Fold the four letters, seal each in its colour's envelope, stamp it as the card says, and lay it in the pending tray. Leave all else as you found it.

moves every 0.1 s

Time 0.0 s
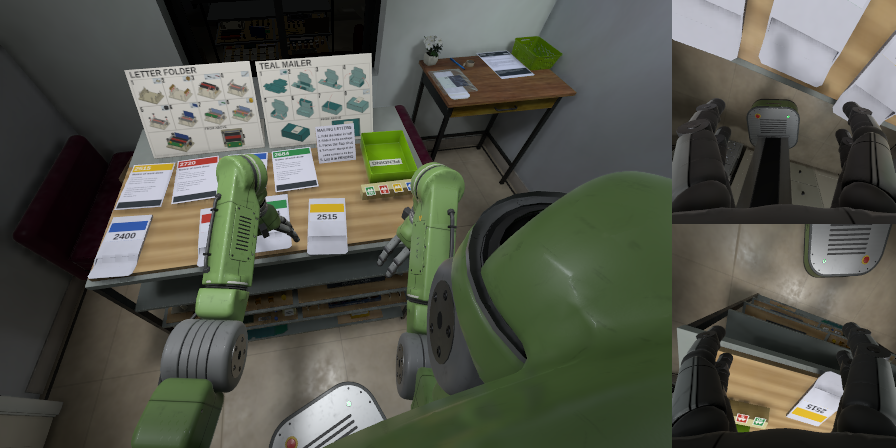C555 R546664339500600500414500450126t518426647i518574647m482574647r482426647e536628267 L455664345500600500586500550126t518574647i518426647m482426647r482574647e452617270 E470554

R500499499 L500499499
E510500
E536501
E569501
L499499498 E595502
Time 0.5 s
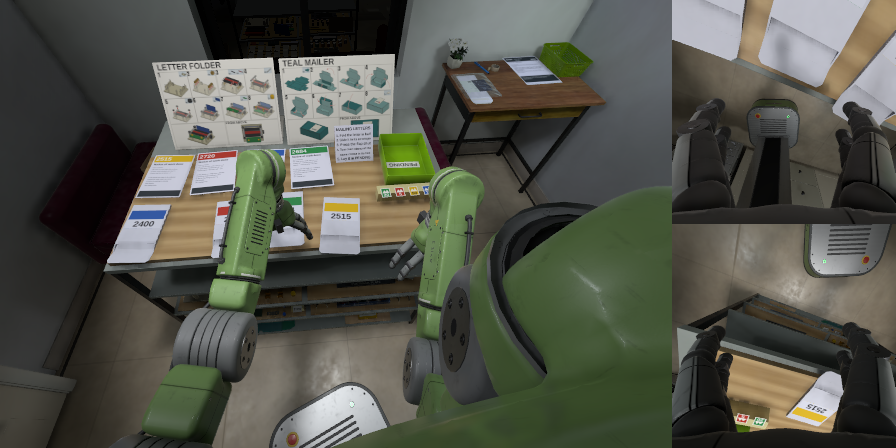C555 R558664333500600500409500459126t518426647i518574647m482574647r482426647e540628263 L468664350500600500591500541126t518574647i518426647m482426647r482574647e457617275 E476555

E603502
E588502
E557501
hold
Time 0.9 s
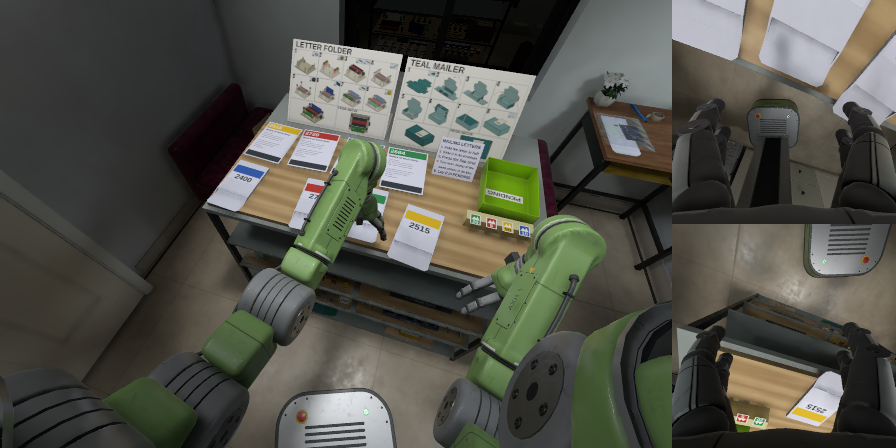C555 R592664304500600500400500496126t518426647i518574647m482574647r482426647e550628245 L515663353500600500600500504126t518574647i518426647m482426647r482574647e477617287 E498555

hold
hold
hold
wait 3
L498500500501500501500
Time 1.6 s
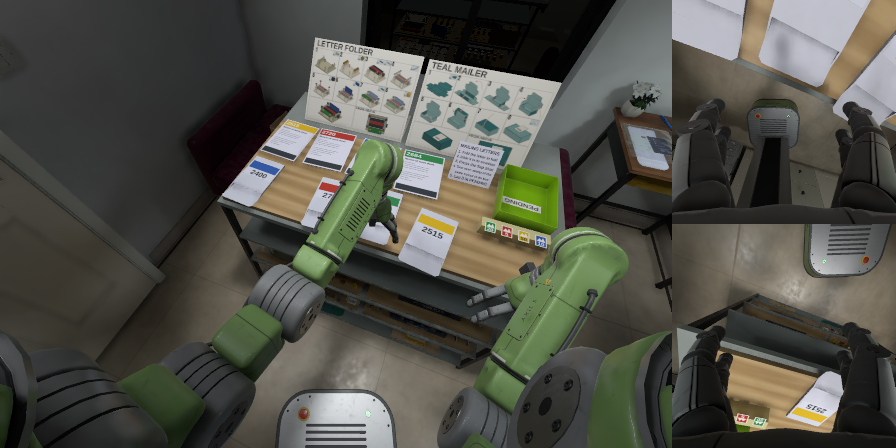C555 R595664300500600500400500500126t518426647i518574647m482574647r482426647e550628243 L520663352500600500600500500126t518574647i518426647m482426647r482574647e479617288 E500555

L495502501502499502500
L491504503505499504500
L485506506507499507500
L481507508510498510500
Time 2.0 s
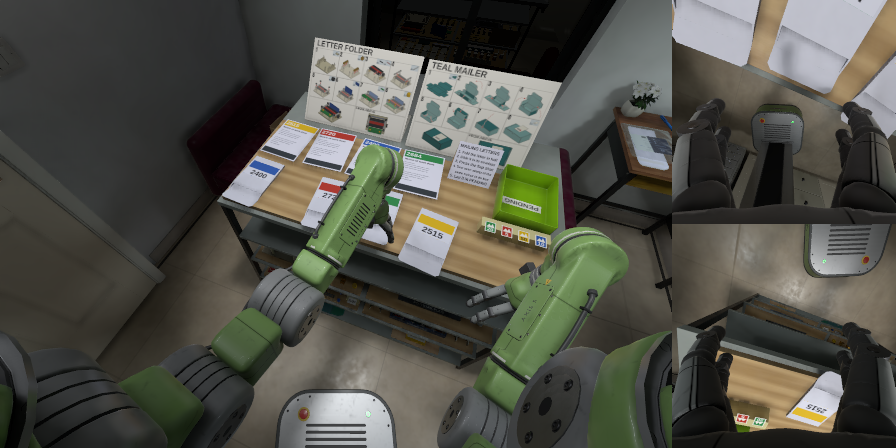C555 R595664300500600500400500500126t518426647i518574647m482574647r482426647e550628243 L517665353495600504600504501126t518574647i518426647m482426647r482574647e479618287 E500555

L477507511512497512500
L474506512515497514500
L471502515518498516500
L467498516520499518500e496511483
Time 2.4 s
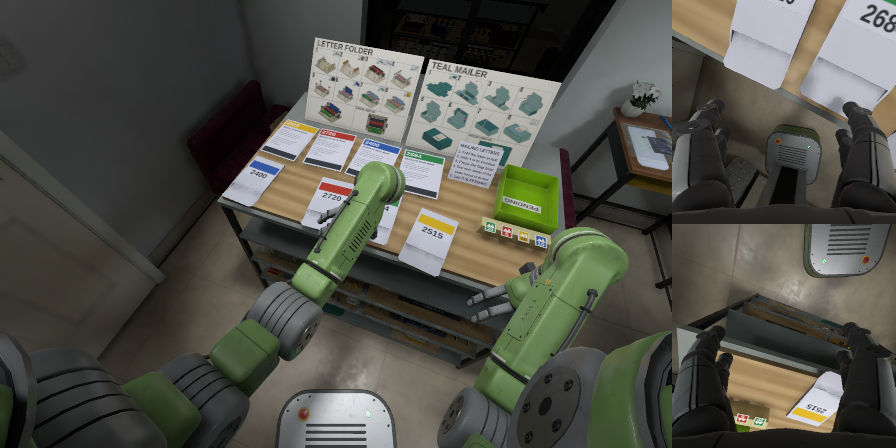C555 R595664300500600500400500500126t518426647i518574647m482574647r482426647e550628243 L506668360474593525597524508126t518574647i518426647m482426647r482574647e478623282 E500555

L466491517523500520500e494510482
L467484516526501521500e494512479
L470476515528503522500
R499499499 L475466514530505524500
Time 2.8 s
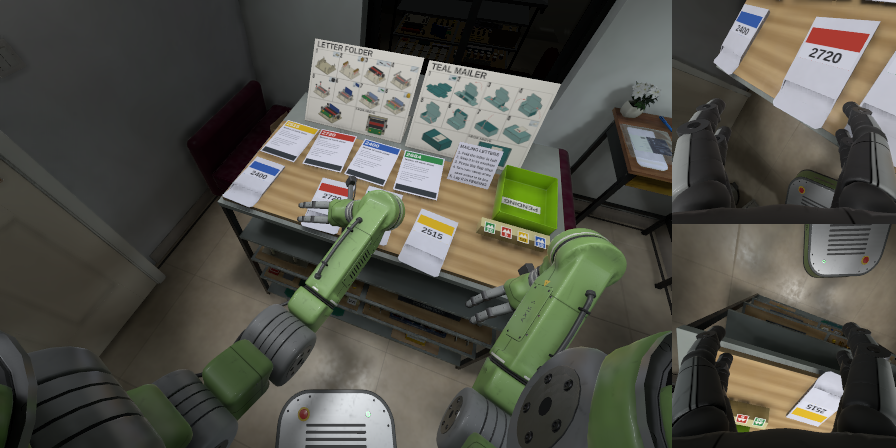C555 R595665300500600500400500500126t518426647i518574647m482574647r482426647e550629244 L492662368451568554587546520126t518574647i518426647m482426647r482574647e475629274 E500555

L483456510533508525500
L494448505534512526500
L508443499534517526500
L523446494531521524500
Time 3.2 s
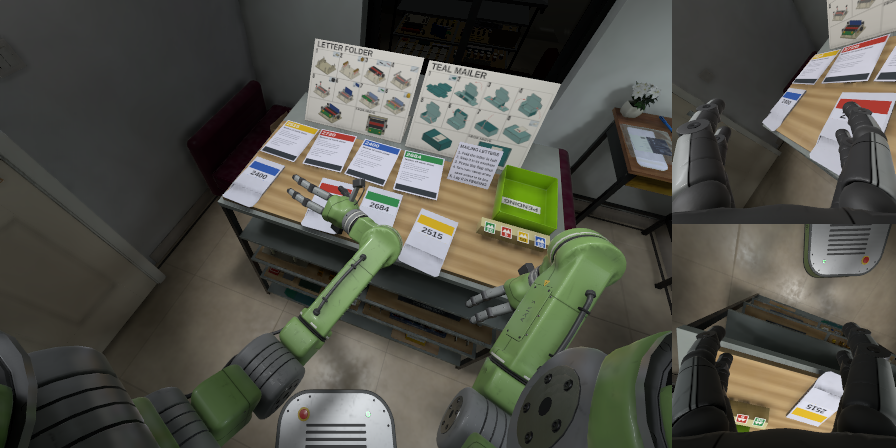C555 R595664300500600500400500500126t518426647i518574647m482574647r482426647e550629244 L489640372447517583571562532126t518574647i518426647m482426647r482574647e470636263 E500555

L536457491526525522500
L545472492519528518500
L551487493512529514500
L554498492506530511500
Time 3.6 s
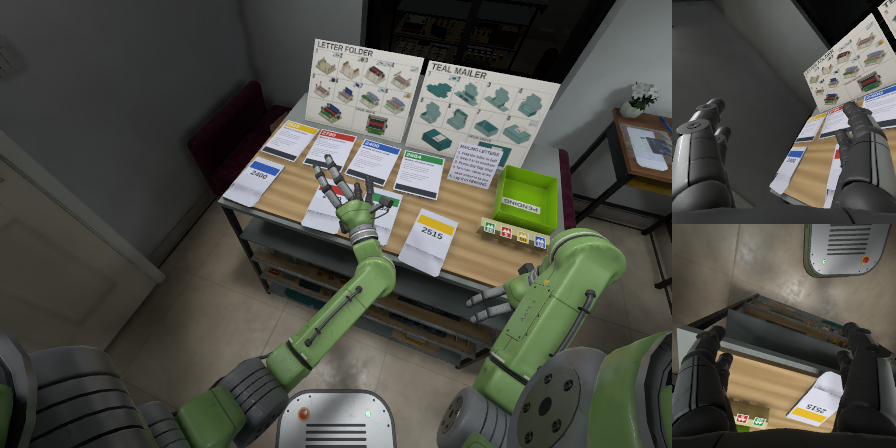C555 R595664301500600500400500500126t518426647i518574647m482574647r482426647e550629244 L507627370482483597566571525126t518574647i518426647m482426647r482574647e464640255 E500555

L555505489502531511500
L555508486501531511500
L552507486501530513500
L546506489503528517500
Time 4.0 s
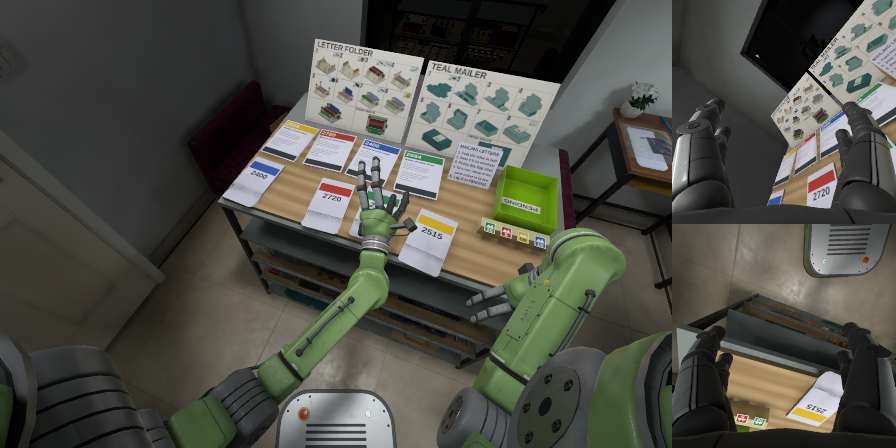C555 R595664301500600500400500500126t518426647i518574647m482574647r482426647e550629244 L529629366520481596561579503126t518574647i518426647m482426647r482574647e460641252 E500555

L540505494505526522500
L534505498507523526500
L529505500509521529500
L525507499510521532500
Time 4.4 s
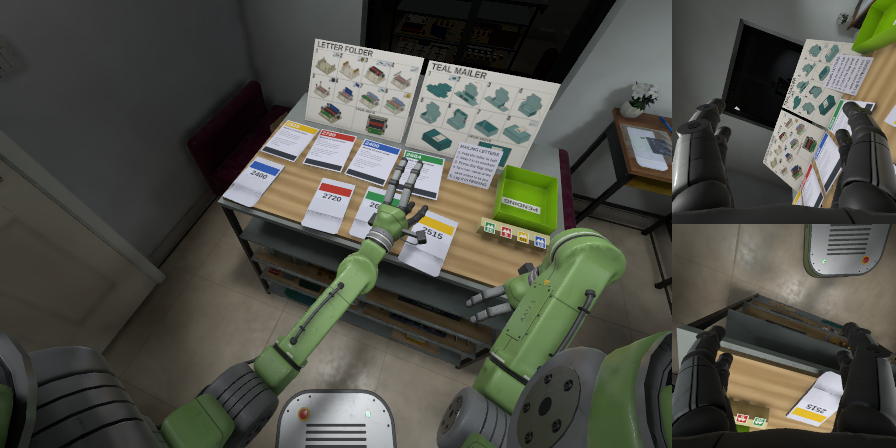C555 R595664301500600500400500500126t518426647i518574647m482574647r482426647e550629244 L546631364556487582531595494126t518574647i518426647m482426647r482574647e461638255 E500555

L522509497512522533500e505486516
L517510495514522534500e505492517
L510514494515522533500e504492517
L503513492516523532500e503487517
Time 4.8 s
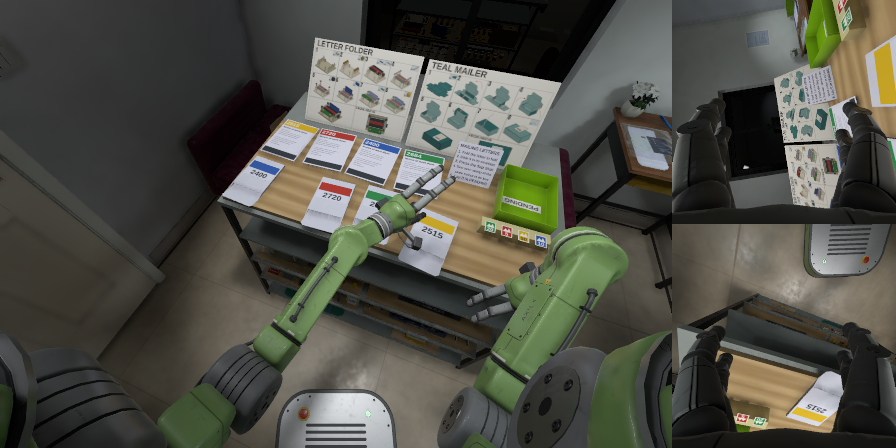C555 R595663301500600500400500500126t518426647i518574647m482574647r482426647e550628244 L556635362579506560484598510126t518574647i518426647m482426647r482574647e462632261 E500555

L497516491516524531500
L490517490516524530500
L483518490515524529500
L476518490514524528500
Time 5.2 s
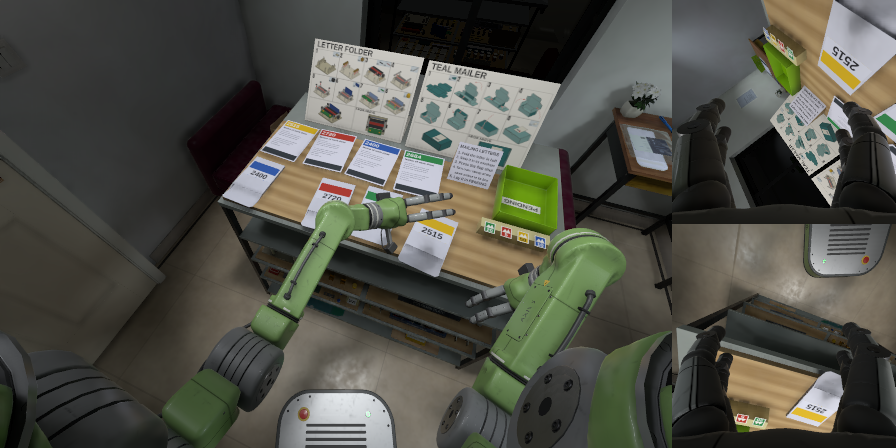C555 R595664300500600500400500500126t518426647i518574647m482574647r482426647e550629244 L553645357587536534452574546126t518574647i518426647m482426647r482574647e463629267 E500555

L471517490513524527500
L466515491512524525500
L462515491511523524500
L459512492510523523500
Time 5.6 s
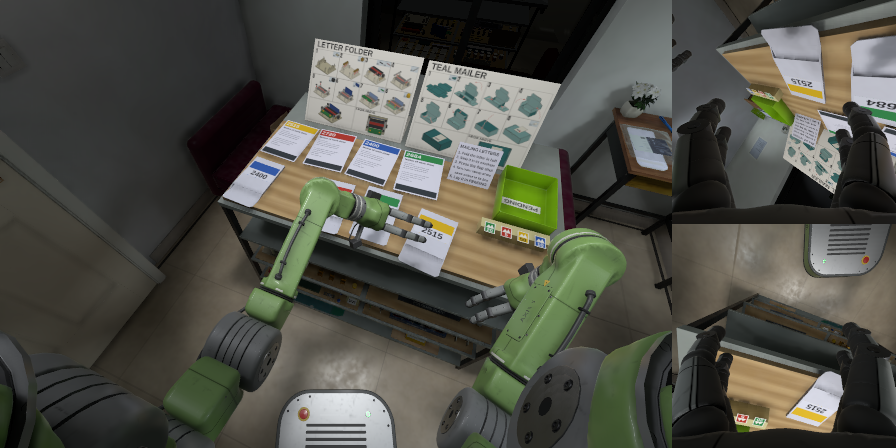C555 R595664300500600500400500500126t518426647i518574647m482574647r482426647e550629244 L539653353577562515450545574126t518574647i518426647m482426647r482574647e462625272 E500555

L456510493508523522500
L455508494507522521500
L454506494506521519500
L455504495505520518500
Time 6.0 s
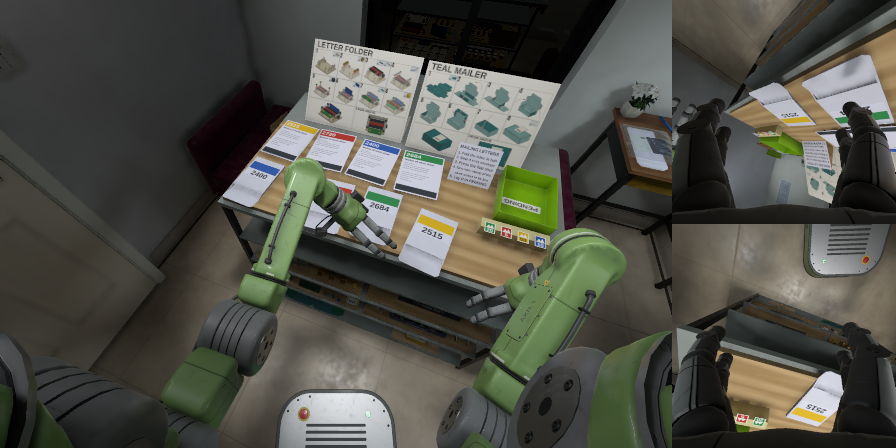C555 R595664300500600500400500500126t518426647i518574647m482574647r482426647e550629243 L520658350559581501466523591126t518574647i518426647m482426647r482574647e461622277 E500555

L456501496504519517500
L458500497503517515500
L461499497502516514500
L464498497502515512500
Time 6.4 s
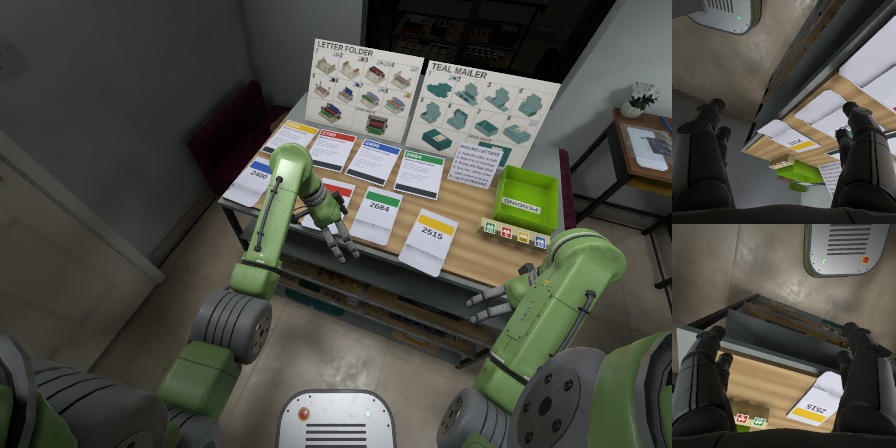C555 R595664300500600500400500500126t518426647i518574647m482574647r482426647e550629244 L502659349539592493487513598126t518574647i518426647m482426647r482574647e459618280 E500555

L467497497502513511500
L471496498501511510500
L475496498500509508500
L480496499500507506500
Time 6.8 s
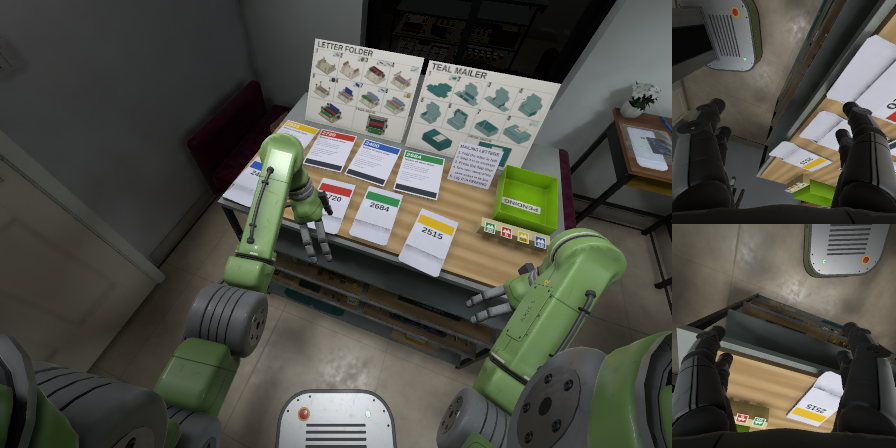C555 R595664300500600500400500500126t518426647i518574647m482574647r482426647e550629244 L491658348526596490500510599126t518574647i518426647m482426647r482574647e458614281 E500555

L485498499500506505500
L489498499500504504500
L493498499500502502500
hold
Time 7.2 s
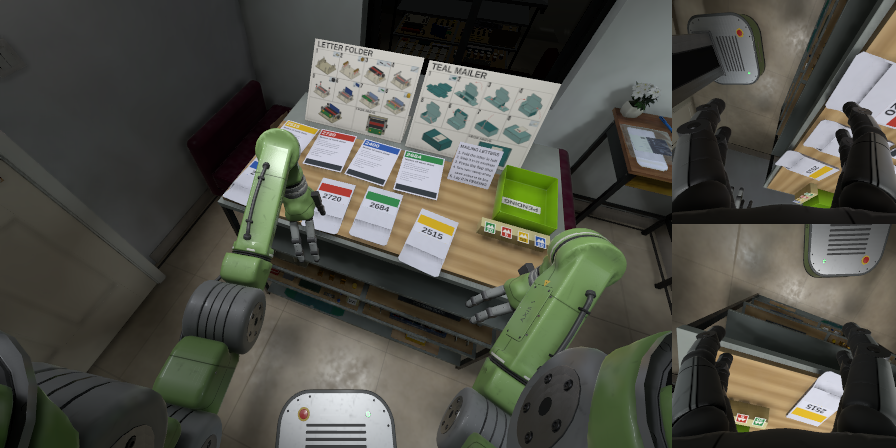C555 R595664300500600500400500500126t518426647i518574647m482574647r482426647e550629243 L485657348519597488507510599126t518574647i518426647m482426647r482574647e458613282 E500555

hold
hold
hold
hold
L500499498
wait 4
R500500498500499499500
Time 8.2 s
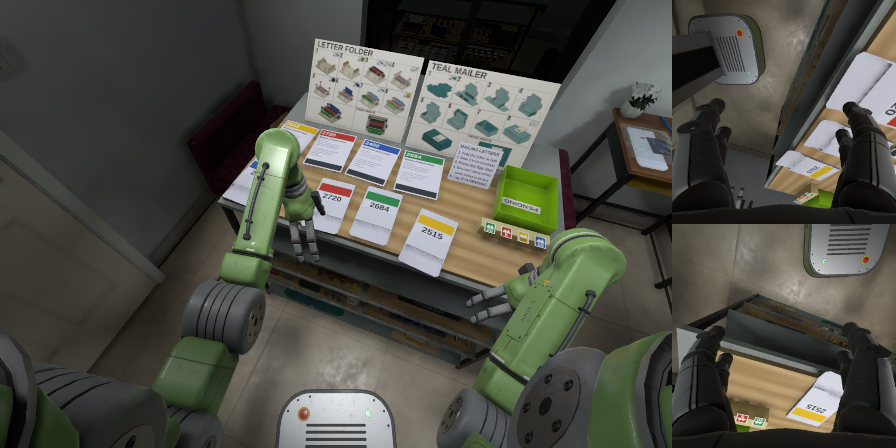C555 R595664300500600500400500500126t518426647i518574647m482574647r482426647e550629244 L484657348519597488507510599126t518574647i518426647m482426647r482574647e458613281 E500555

R502502497498498498500
R504504495496497496500
R507505494494495494500
R510507492492492492500
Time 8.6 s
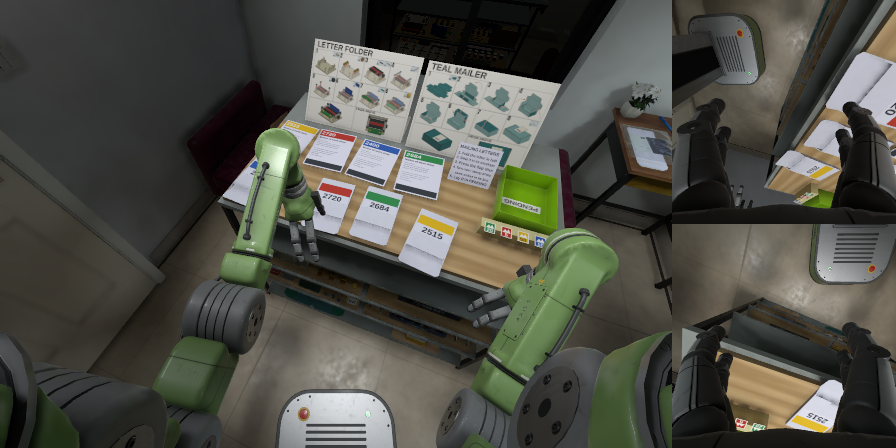C555 R597666299505600495400505495126t518426647i518574647m482574647r482426647e550629243 L484657348519597488507510599126t518574647i518426647m482426647r482574647e458613281 E500555

R514508490489490491500
R516507489487488489500e501504503
R519505488484485487500e501507503 Le500500501
R521503488481483485500
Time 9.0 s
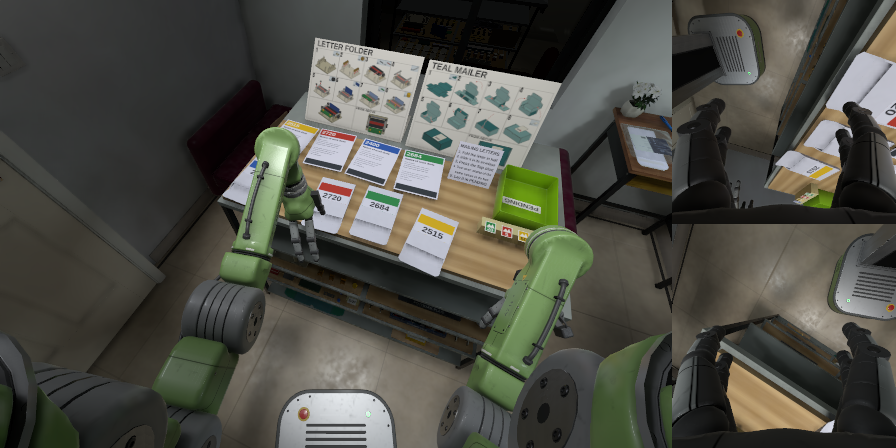C555 R603668295519596482403516480126t518426647i518574647m482574647r482426647e551630244 L484656348519597488507510599126t518574647i518426647m482426647r482574647e458613281 E500555

R523498489479481484500 L499499499
R524493491476479482500
R525487495473476481500
R524479501469475479500
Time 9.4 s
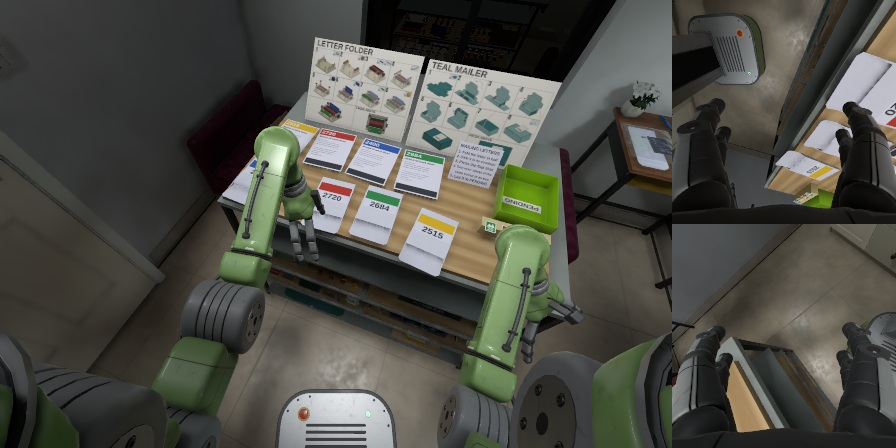C555 R615665290553575461422524442126t518426647i518574647m482574647r482426647e551630245 L484656348519597488507510599126t518574647i518426647m482426647r482574647e458612281 E500555

R521471508466474478500
R515463518462473476500
R507455529459472474500
R495449540456473472500
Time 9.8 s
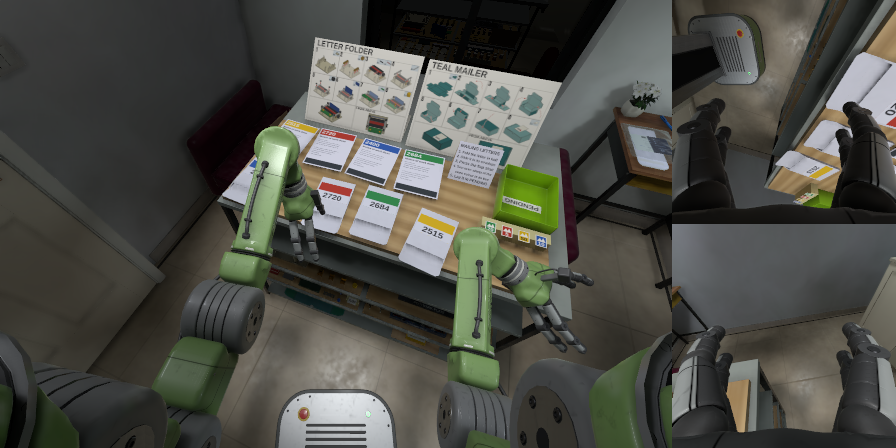C555 R623649297587529460457503410126t518426647i518574647m482574647r482426647e550630248 L484656348519597488507510599126t518574647i518426647m482426647r482574647e458612281 E500555

R480446552454474468500
R461445563452475464500
R438446573450477459500
R412450583450479453500
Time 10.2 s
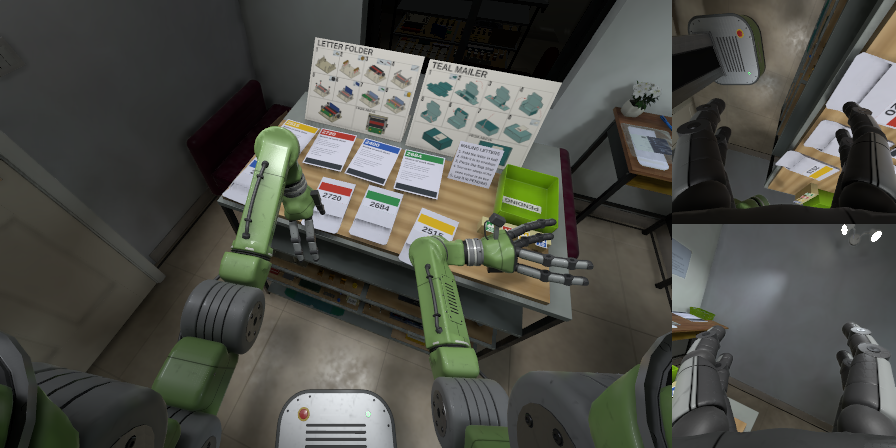C555 R608625324594465496479454414126t518426647i518574647m482574647r482426647e549631251 L484656348519597488507510599126t518574647i518426647m482426647r482574647e458612281 E500555

R394458586454480451500
R396466580463481455500
R412473571472482464500
R429478564477484472500
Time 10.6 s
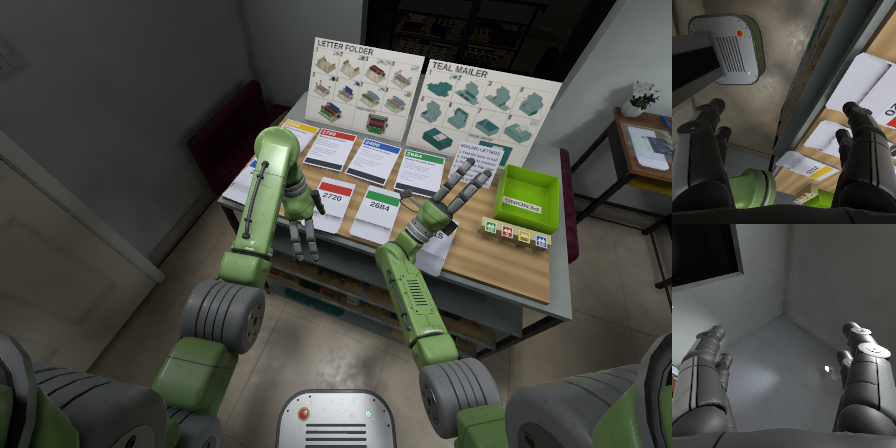C555 R567609359553429546461431439126t518426647i518574647m482574647r482426647e546631257 L484656348519597488507510599126t518574647i518426647m482426647r482574647e458612281 E500555

R438482558479485477500
R440485554480486478500
R440490550480486478500
R441495546479487478500
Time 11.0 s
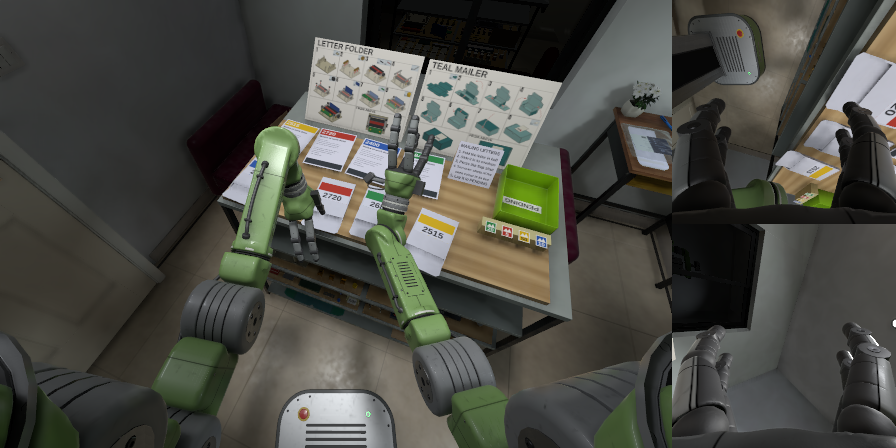C555 R540604383520434573449430450126t518426647i518574647m482574647r482426647e544627264 L484656348519597488507510599126t518574647i518426647m482426647r482574647e458612281 E500555

R442501542478487477500
R444506537479488477500
R447510531479489477500
R451514526479490477500
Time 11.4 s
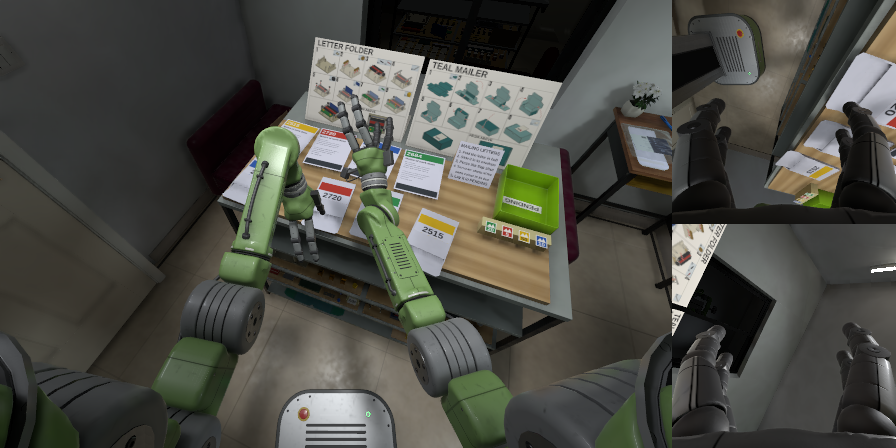C555 R515607400488457589433437461126t518426647i518574647m482574647r482426647e541622270 L484656348519597488507510599126t518574647i518426647m482426647r482574647e458612281 E500555

R456517521479491477500
R462518516480492477500
R467519511480493477500
R473520507481494477500
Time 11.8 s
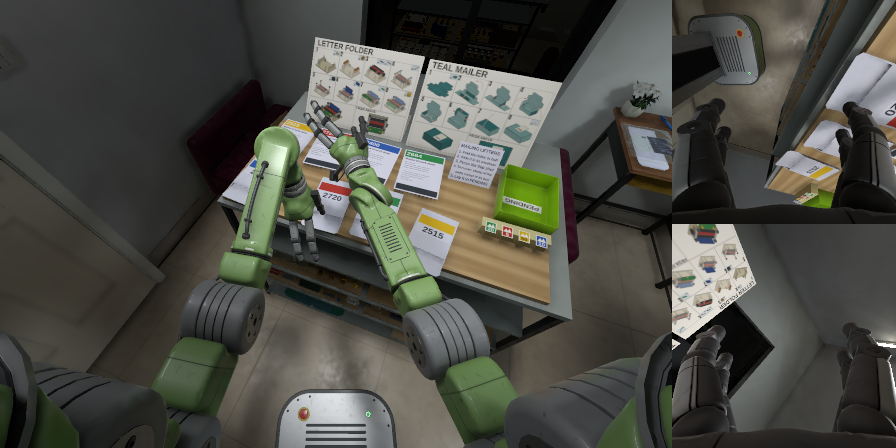C555 R498616408469491595418452468126t518426647i518574647m482574647r482426647e539612275 L484656348519597488507510599126t518574647i518426647m482426647r482574647e458612281 E500555

R478520502481495477500
R484521499482495477500e495539507
R490518497480494477500
R486523488476488474500
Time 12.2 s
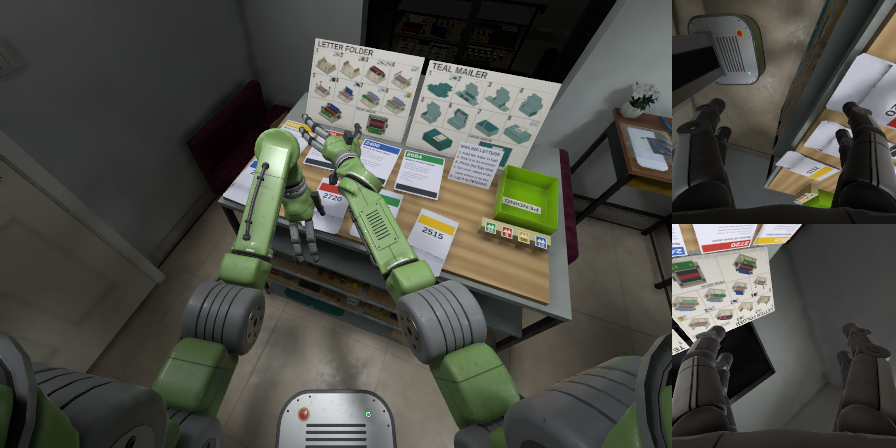C555 R496626411475518595407469482126t518426647i518574647m482574647r482426647e537609278 L484656348519597488507511599126t518574647i518426647m482426647r482574647e458612281 E500555

R483515481476484471500
R499520484480488473500
R518520492484492475500
R524521493485487475500
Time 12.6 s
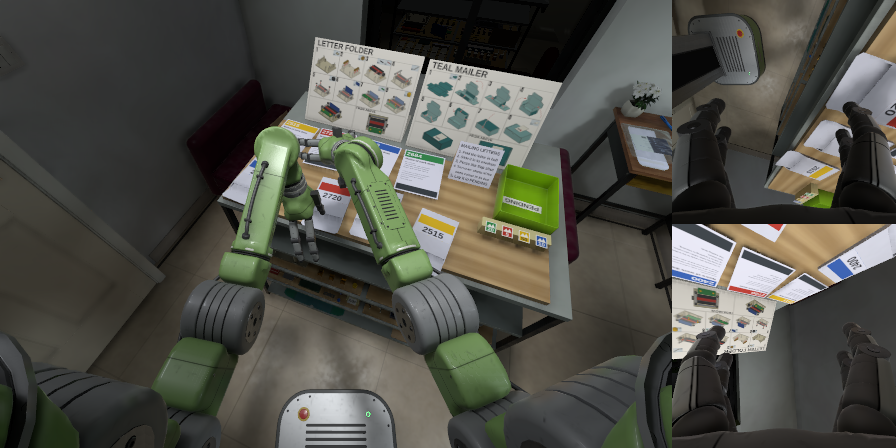C555 R493633405472551582405496470126t518426647i518574647m482574647r482426647e535608282 L484656348519597488507510599126t518574647i518426647m482426647r482574647e458612281 E500555

R528521492486481475500
R529519491488476478500
R527515490490473481500
R525511490492473484500
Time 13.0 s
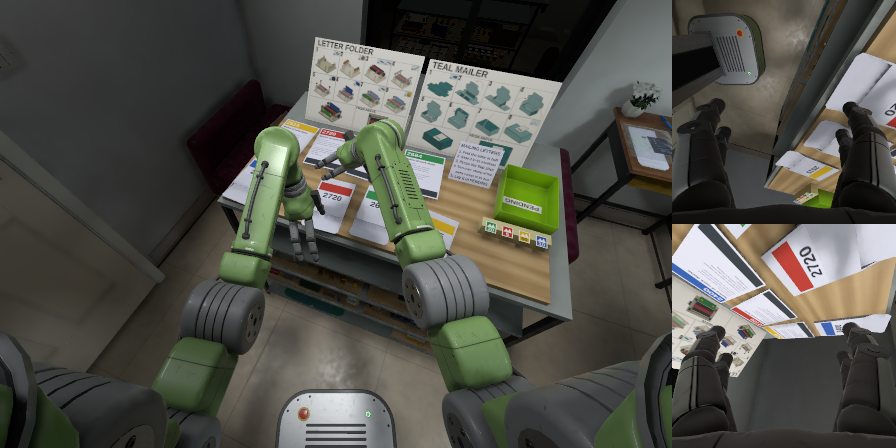C555 R505643401471575560423520439126t518426647i518574647m482574647r482426647e539603288 L484656348519597488507510599126t518574647i518426647m482426647r482574647e458612281 E500555

R522507489494474487500
R521504489496475489500
R519502490498476491500
R518501491499478493500
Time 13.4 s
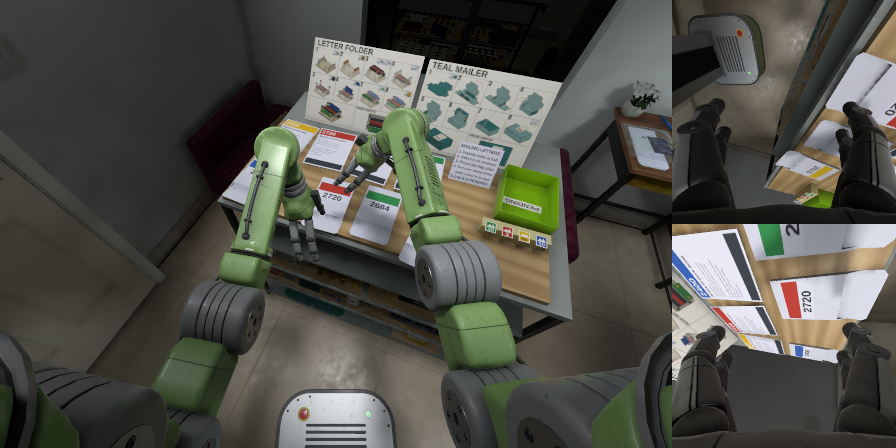C555 R514646397466583544454526415126t518426647i518574647m482574647r482426647e543600292 L484656348519597488507510599126t518574647i518426647m482426647r482574647e458612281 E500555

R516500491499480494500
R514498492500482495500
R513499493500484496500
R511498494500487497500
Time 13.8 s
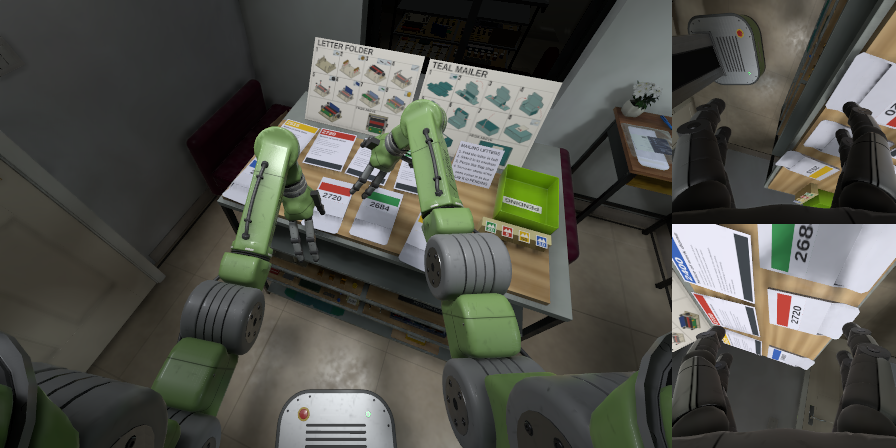C555 R520646394461586534481528406126t518426647i518574647m482574647r482426647e547598295 L484656347519597488507510599126t518574647i518426647m482426647r482574647e458612281 E500555

R508498495500490497500
R505498496501492498500
R504499497501495499500
hold
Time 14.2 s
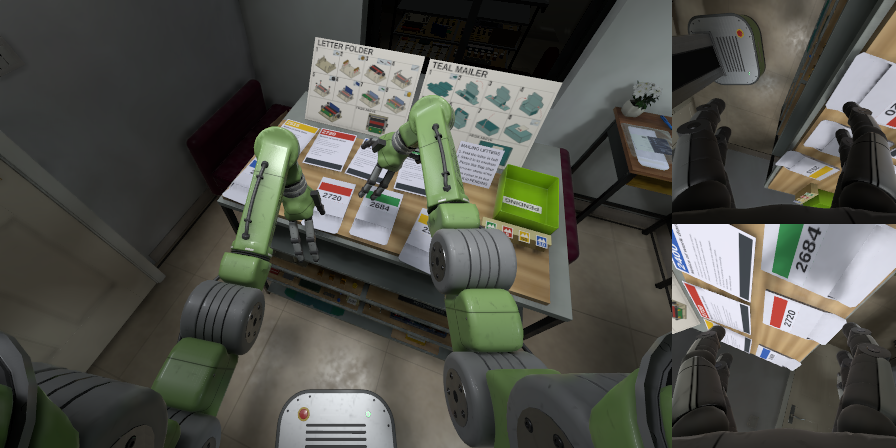C555 R523646392460587530493529405126t518426647i518574647m482574647r482426647e548598296 L484656347519597488507510599126t518574647i518426647m482426647r482574647e458612281 E500555

hold
hold
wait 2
R499498497
hold
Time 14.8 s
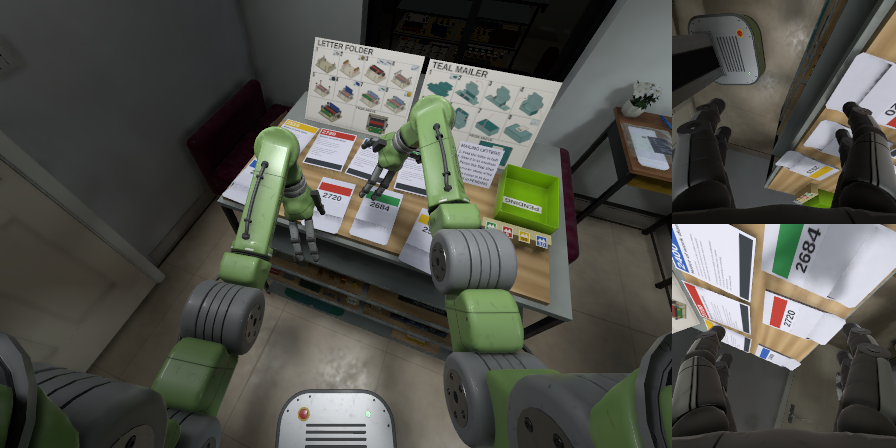C555 R523645392460587530493529405126t518426647i518574647m482574647r482426647e548598296 L484656347519597488507510599126t518574647i518426647m482426647r482574647e458612281 E500555

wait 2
R500500499
R501500499
R501500499 L500499498
R500500499499499500500e500502504
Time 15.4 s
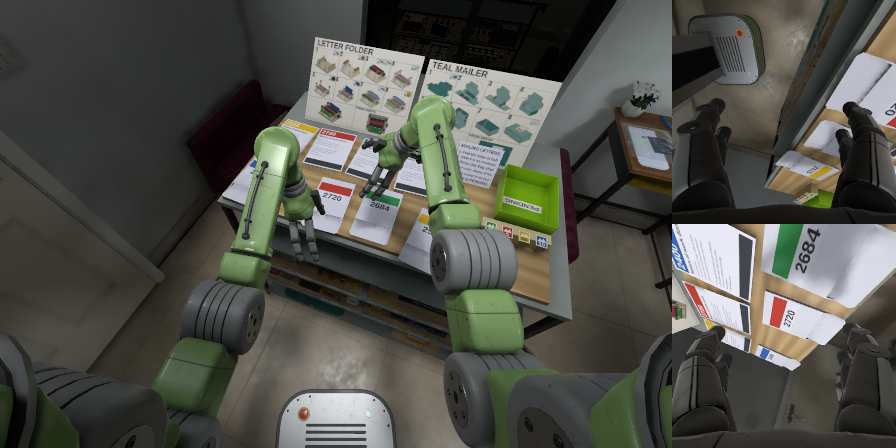C555 R523646392460587530493529405126t518426647i518574647m482574647r482426647e548598296 L484656347519597488507510599126t518574647i518426647m482426647r482574647e458612280 E500555

hold
R500498499500500500500
hold
R500500498 L500500499
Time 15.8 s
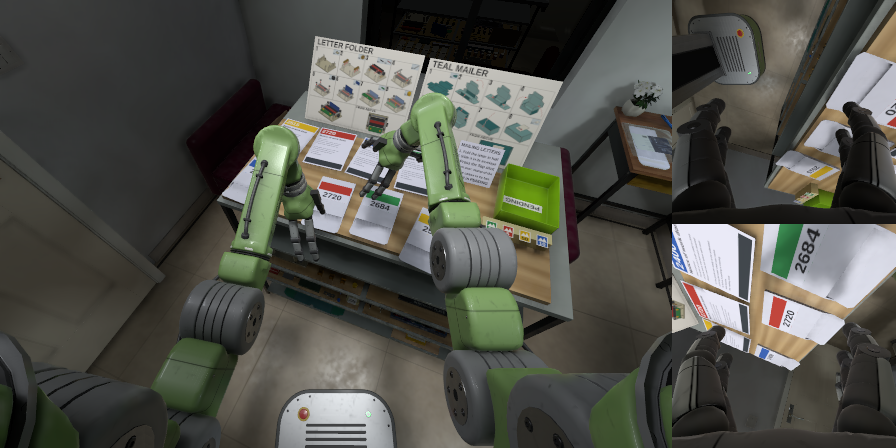C555 R523645392460587529494529404126t518426647i518574647m482574647r482426647e548598297 L484655347519597488507511599126t518574647i518426647m482426647r482574647e458611280 E500555

R500504498 L500505499
R500512499e500512502 L500512499e500509500
R500518499e500519502 L499517499e500515500
R499518499e500520502 L499518498e500518501
